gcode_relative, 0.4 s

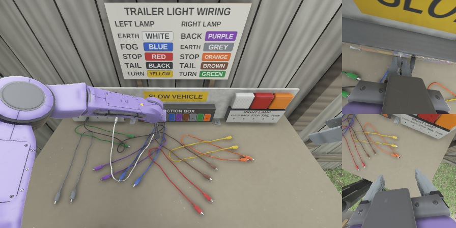R 372 -405 305, 32 20 -93, 54 -84 0, 80. L 621 73 60, 52 -1 -86, 0 -100 1, 12. Base. Head 0 46. Camera 127 1 621, 69 1 -72, 1 -100 0

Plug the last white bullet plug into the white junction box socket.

T2 G91 G1 X-5.2 Y-0.1 Z0.4 A0.1 B0.9 C-0.1 S0.0
M100 (base) -0.3 0.0 0.0
